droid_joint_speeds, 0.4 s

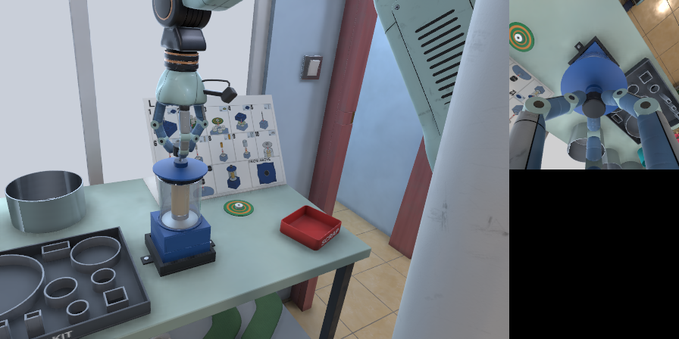R joints -19 24 86 -2 65 -91, 501 173 253, -1 0 -100, -36 93 0, 23, tips 0 -20 146, 17 9 146, -17 10 146. Torso joints 309. Camera -107 358 503, 79 -46 -41, -46 -88 10

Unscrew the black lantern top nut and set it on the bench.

[-0.08, -0.26, 0.26, -0.01, 0.00, 0.06, 0.94, 0.000, 0.000, 0.000, 0.000, 0.000, 0.000, 0.000, 0.000, 0.000, 0.000]
